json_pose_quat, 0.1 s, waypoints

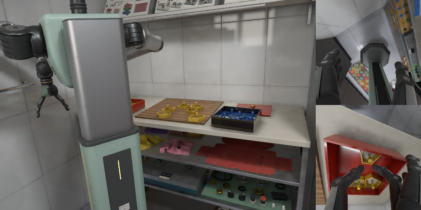R 552 -318 91, 21 -3 -98, 61 79 10, 18, tips 0 -19 145, 23 90 138, 0 16 147, -23 90 138. L 372 136 165, 0 0 -100, -4 -100 0, 126, tips 0 76 145, 23 -74 147, 0 -74 147, -23 -74 147. Base. Camera -961 277 495, 82 -50 -27, -53 -84 -7
{"right": {"position": [0.552, -0.318, 0.091], "rotation": [0.105, 0.326, 0.939, 0.019], "gripper": 0.018, "thumb": [0.000, -0.019, 0.145], "index": [0.023, 0.090, 0.138], "middle": [0.000, 0.016, 0.147], "ring": [-0.023, 0.090, 0.138]}, "left": {"position": [0.372, 0.136, 0.165], "rotation": [0.001, 1.000, -0.021, 0.001], "gripper": 0.126, "thumb": [0.000, 0.076, 0.145], "index": [0.023, -0.074, 0.147], "middle": [0.000, -0.074, 0.147], "ring": [-0.023, -0.074, 0.147]}, "base": [0.000, 0.000, 0.000]}

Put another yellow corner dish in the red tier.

{"right": {"position": [0.447, -0.435, 0.109], "rotation": [0.057, 0.230, 0.971, 0.032], "gripper": 0.025, "thumb": [0.000, -0.022, 0.145], "index": [0.023, 0.102, 0.129], "middle": [0.000, 0.021, 0.147], "ring": [-0.023, 0.102, 0.130]}, "left": {"position": [0.371, 0.135, 0.166], "rotation": [0.000, 1.000, -0.021, 0.002]}}
